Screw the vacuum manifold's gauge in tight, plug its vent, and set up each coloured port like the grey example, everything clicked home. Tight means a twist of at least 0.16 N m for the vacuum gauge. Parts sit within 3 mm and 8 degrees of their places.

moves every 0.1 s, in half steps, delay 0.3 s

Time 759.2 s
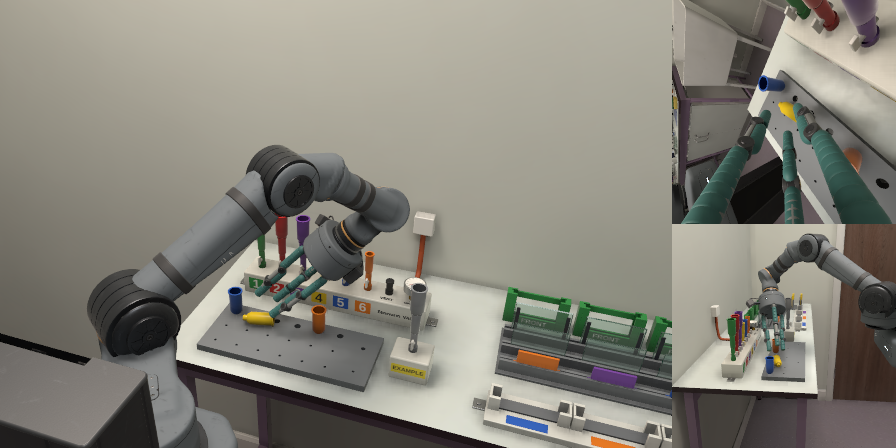C530 R475684498431572505542535584042e485603463

R490504501
R480506502
R472514504500498500500
R472522504
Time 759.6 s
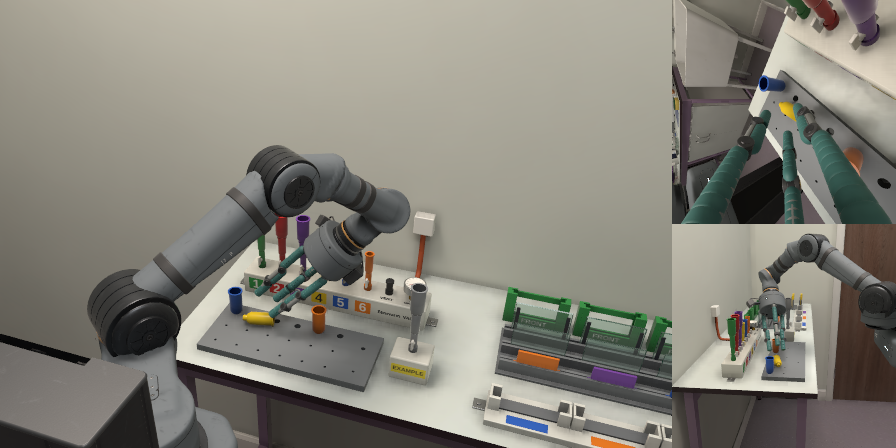C530 R474685498431572504542535584042e484603463

R482532504500498500500e488520505
R496534500e496526502
R500526500e504516504
R500516500e502510502
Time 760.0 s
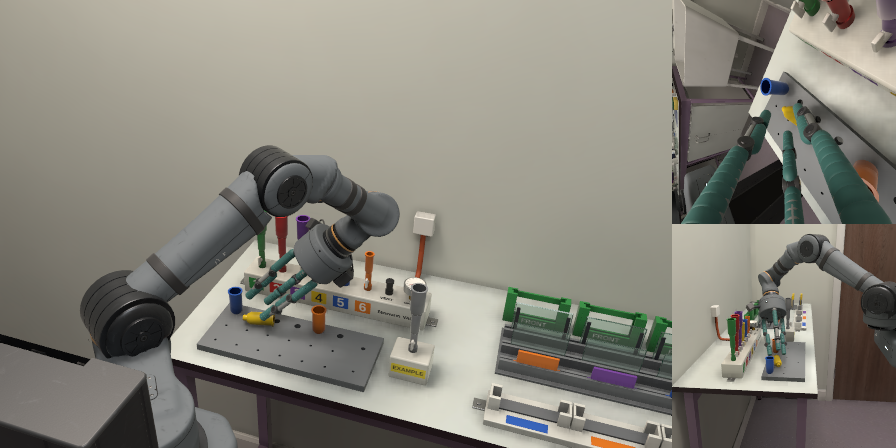C530 R469688499431572503541535584042e481605465

R500508500e500504500
R500502500e500498500
Re500498500
R502500500500500500476
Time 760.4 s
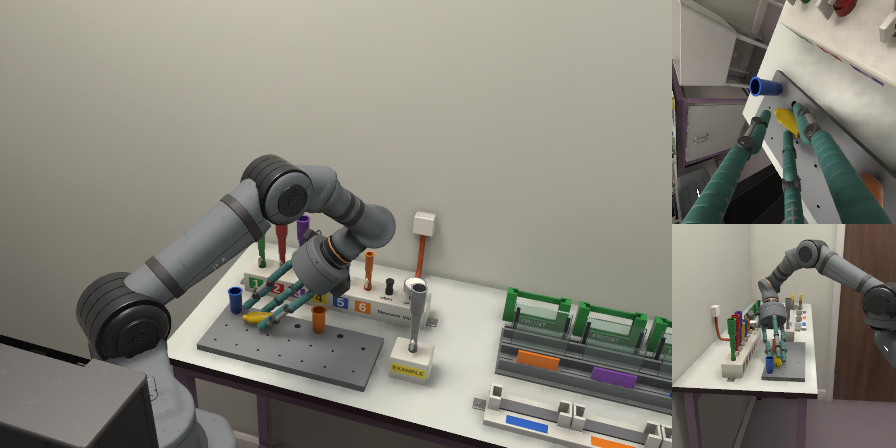C530 R469693499430572503540535585042e482608465

hold
R500502500
hold
hold
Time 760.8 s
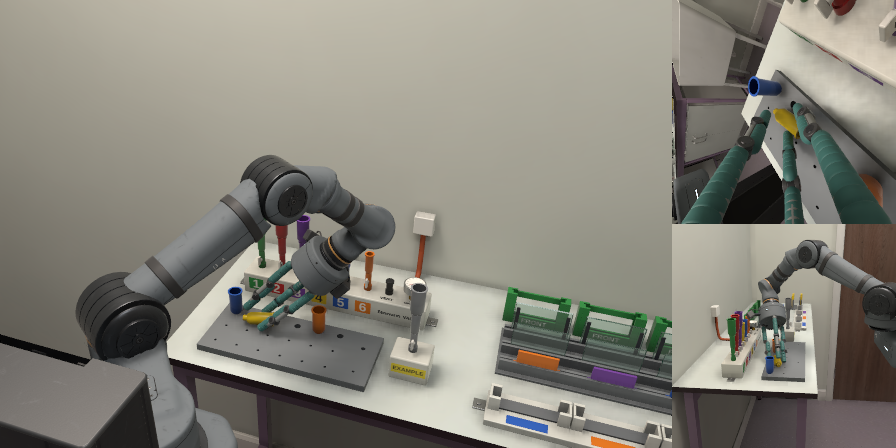C530 R469694499431572503540535585040e482608465

hold
hold
hold
hold
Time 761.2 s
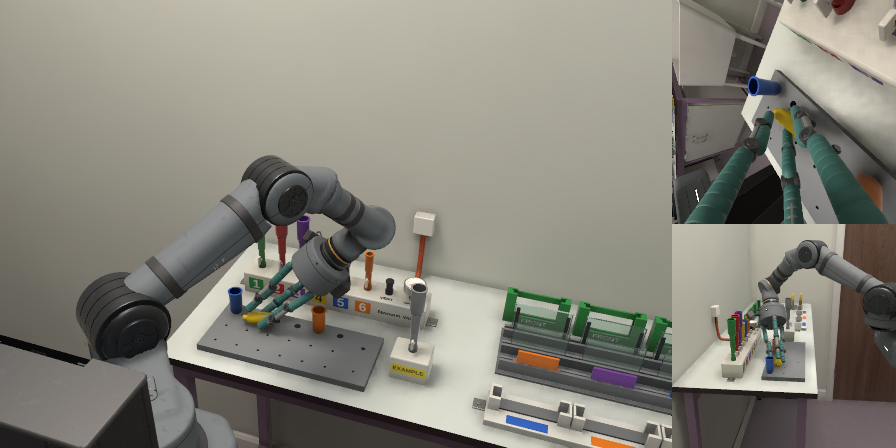C530 R469694499430572503540535585031e482608465

hold
R500494500
R498484502
R498464500
R500444500508494497500
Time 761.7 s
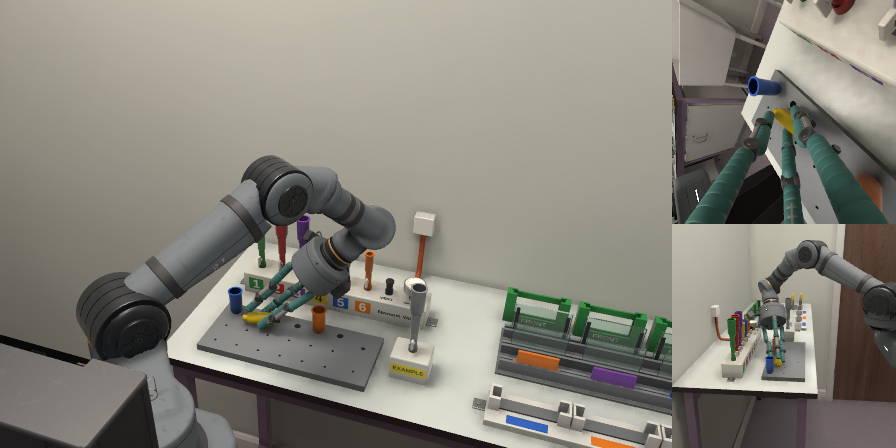C530 R469693499431572503540535585031e482607465

R502420502536474493500
R504402502563454489500
R510402505577442483500
R517414511581438479500
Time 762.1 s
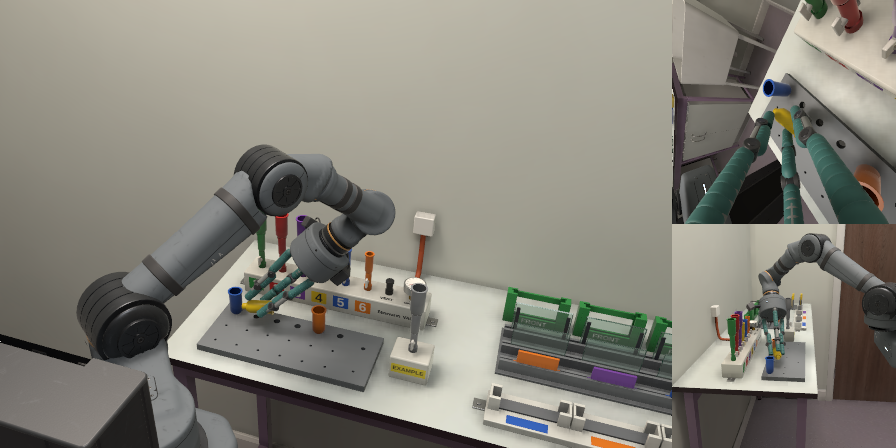C530 R469682499432573506534524591031e478599462

R526428518580436475500
R534436525580434471500e494478478
R543450531580434467500e507492487
R549464536579436463500e515496491
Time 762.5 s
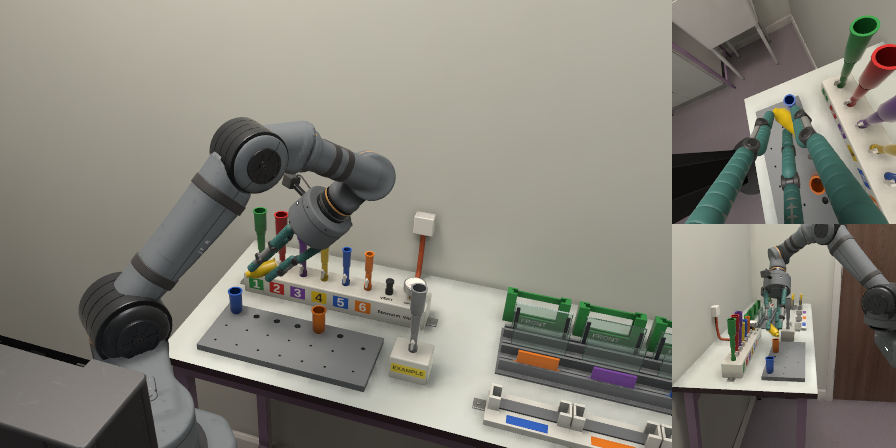C530 R472663501438575521490465593031e473587454

R558480541577436459500e522506496
R564490545577436455500
R568498550574438452500
R571502552570442450500
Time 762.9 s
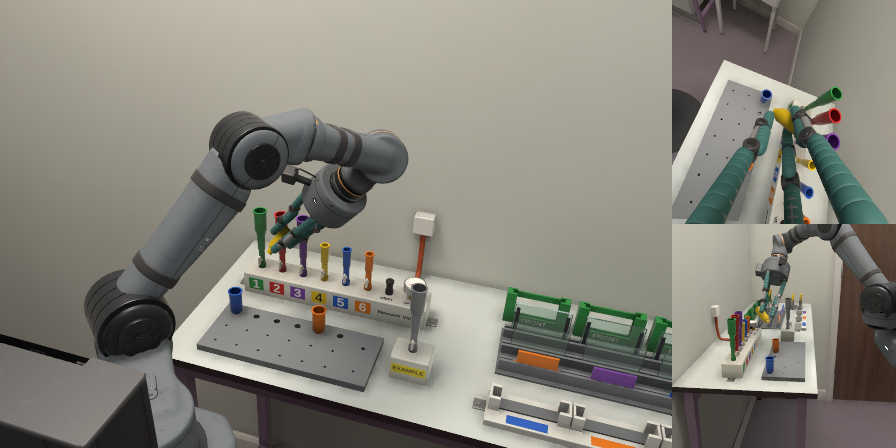C530 R483654509444575536440433544031e475586452

R566504549558452455500
R558506541543466464500
R534510525526482480500
R515512511511494491500
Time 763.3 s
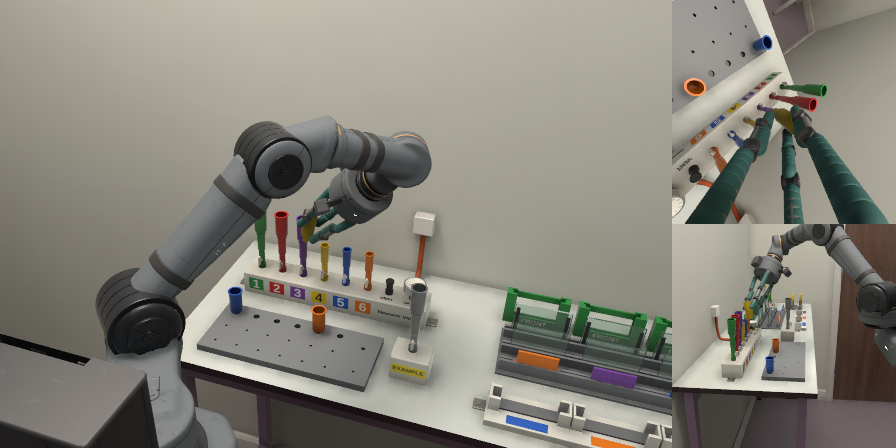C530 R497654519450571549414452481031e484591454

R502508502
hold
hold
hold
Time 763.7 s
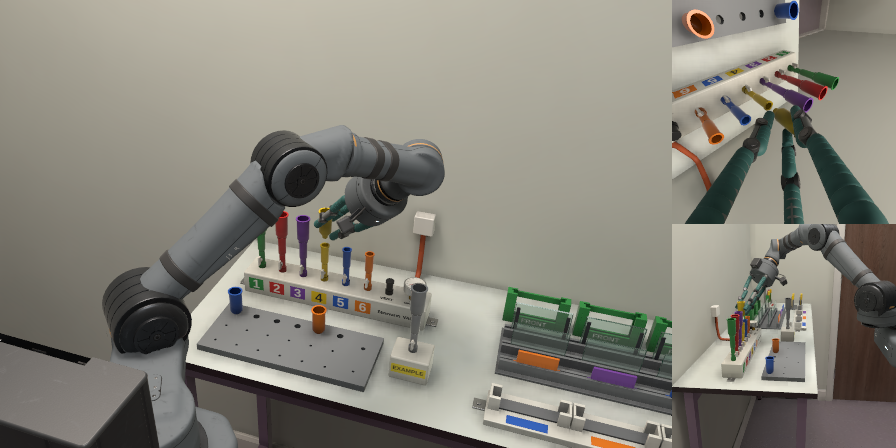C530 R502656523452569554412464468031e487593454

R500508500500500498500
R500514500
R500516500
R500516500
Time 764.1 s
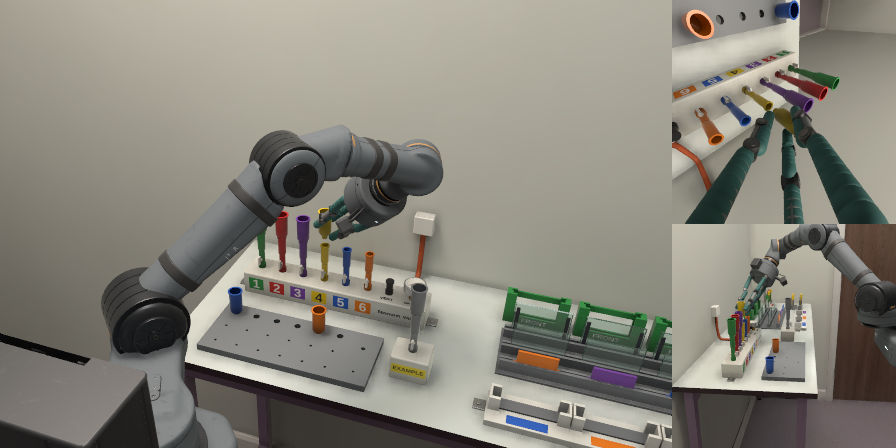C530 R502657523452570554412464468031e487593454

R500518500
R500516500
R500510500
hold
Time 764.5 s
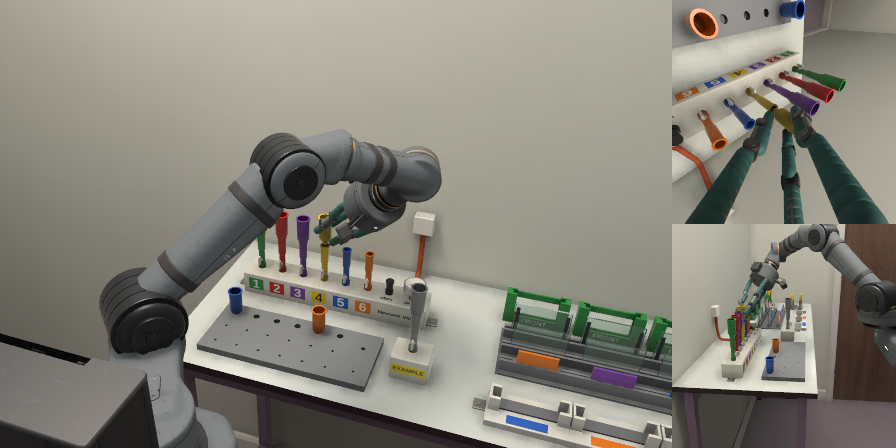C530 R502660523453570554412465468031e487595455

R498500500500500498500
hold
R500500502500500500500
hold
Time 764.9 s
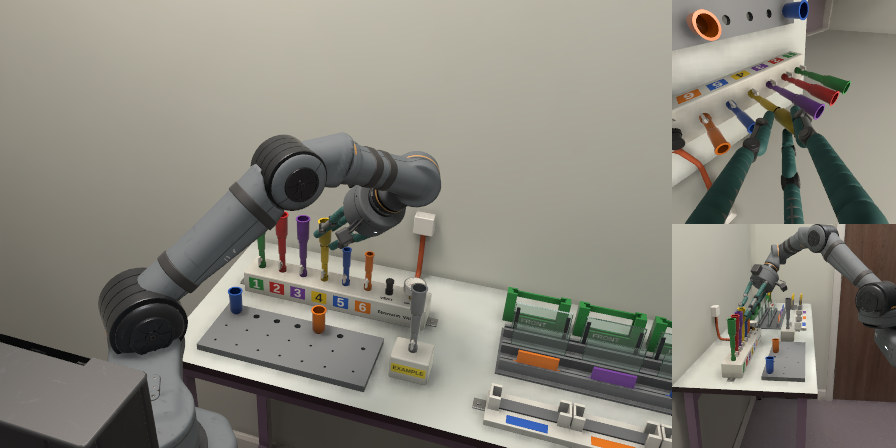C530 R502662523453570553412465468031e487595455

hold
hold
R500506500
R500514500
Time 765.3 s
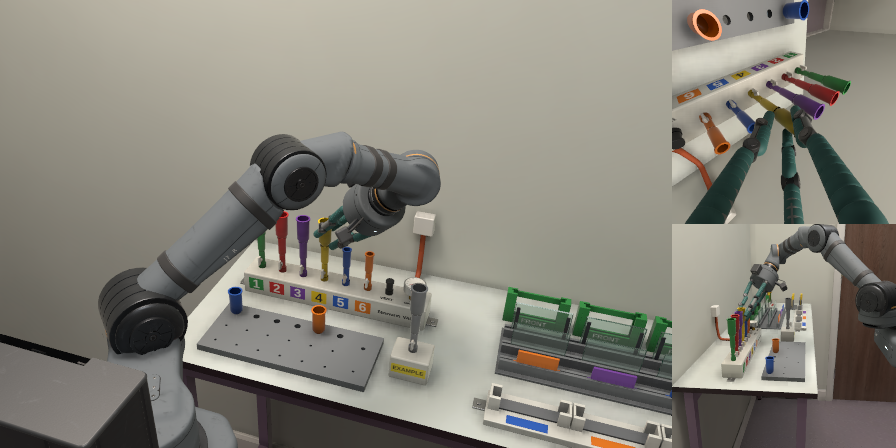C530 R502662523453570553412465468031e487595455

R500518502
R500524502
R500530502
R500534500
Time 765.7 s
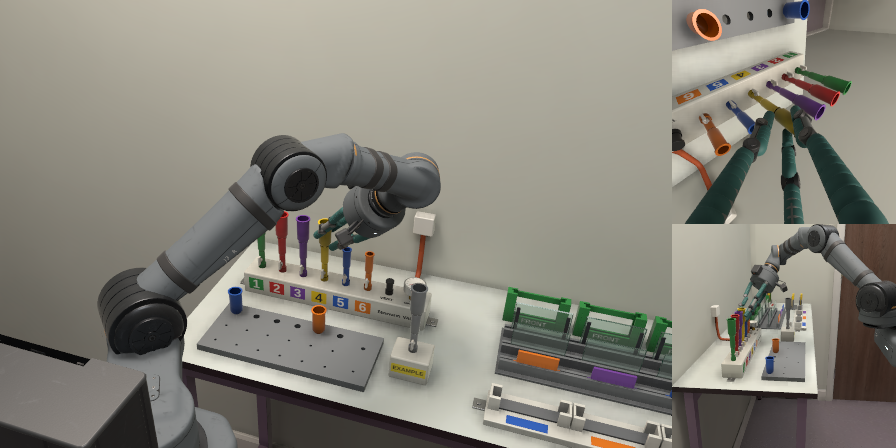C530 R502662523452569554412465468031e488595455

R502534500
R502532500
R500518502
R500504500
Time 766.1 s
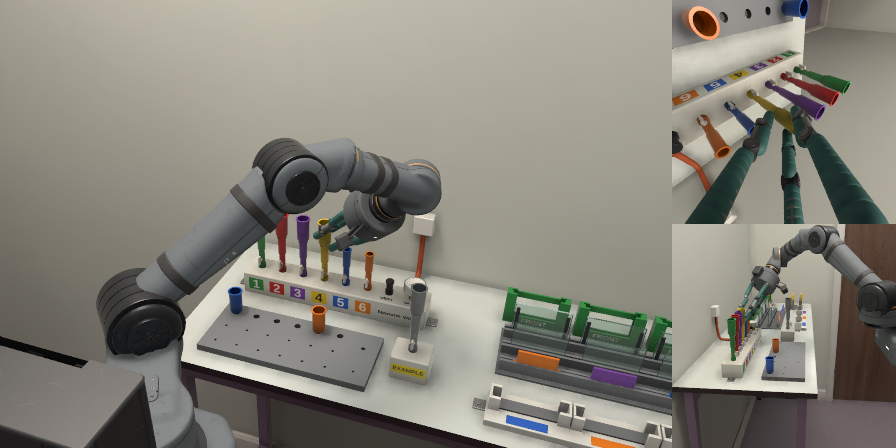C530 R502663523452567556412464467032e488596455

R500500500
R500496500
hold
hold
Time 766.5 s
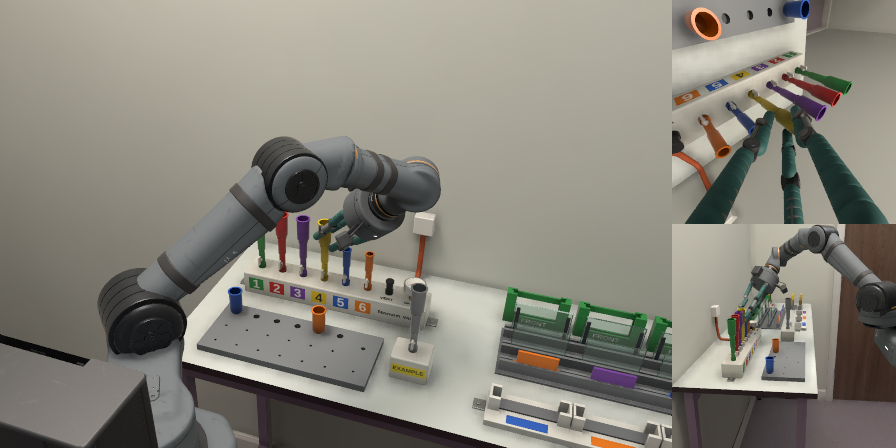C530 R502663523453570554412465468031e487595455

R500498500
R500502500500500500515
hold
hold
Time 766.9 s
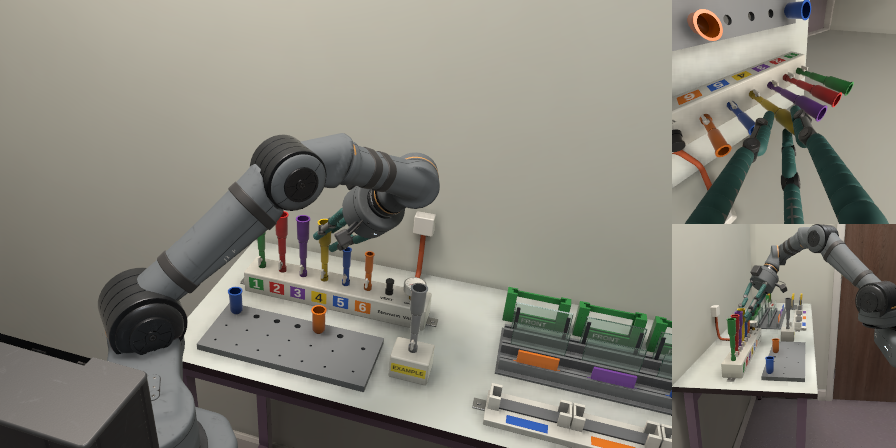C530 R502663523453570553412465468031e487595455

hold
hold
hold
R504496496
